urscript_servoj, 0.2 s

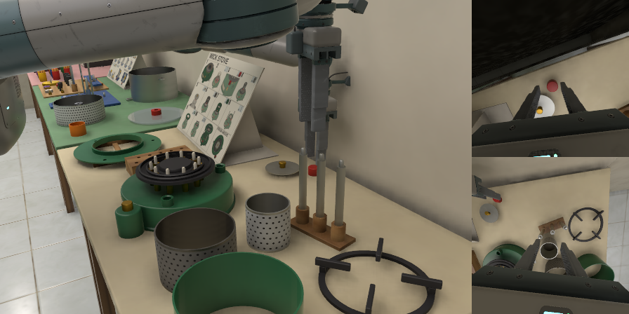R joints 98 33 -90 91 -84 94 -117, 655 -180 1040, 0 0 -100, -9 -100 0, 54. L joints 86 5 -105 38 99 -77 33, 795 89 848, -1 0 -100, 0 -100 0, 54. Torso joints 707. Base. Camera 321 -879 1274, 24 90 -37, 96 -28 -5
servoj([1.7060, 0.5799, -1.5659, 1.5873, -1.4586, 1.6449, -2.0377]) # right
rq_move(147) # right
servoj([1.4923, 0.0804, -1.8289, 0.6657, 1.7336, -1.3499, 0.5720]) # left
rq_move(148) # left
set_torso([0.707])
set_base([0.000, 0.000, 0.0000])

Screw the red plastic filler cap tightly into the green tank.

servoj([1.7057, 0.5798, -1.5659, 1.5863, -1.4584, 1.6446, -2.0385]) # right
servoj([1.4875, 0.0799, -1.8265, 0.6577, 1.7305, -1.3398, 0.5653]) # left
set_base([0.000, 0.000, 0.0001])
